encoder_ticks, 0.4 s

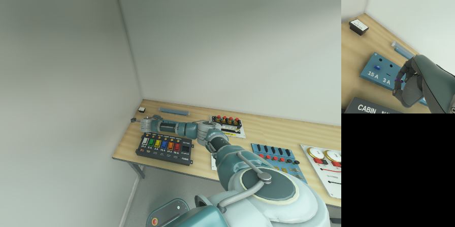R joints 46 25 -72 78 7 -82 99, 615 -138 61, 10 -8 -99, 75 -65 13, 0, tips 17 38 106, 19 52 108, 6 43 65, -9 40 58, -21 40 53. Torso joints 832. Base. Camera 126 -35 750, 60 -27 -75, -41 -91 0
2572,2334,1226,2931,2130,1110,3175,0,17,38,106,19,52,108,6,43,65,-9,40,58,-21,40,53,832,0,0,2048

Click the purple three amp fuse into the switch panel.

2504,2363,1187,3130,2084,960,3262,1,22,59,91,25,32,91,6,44,64,-10,41,57,-21,41,52,832,0,0,2048
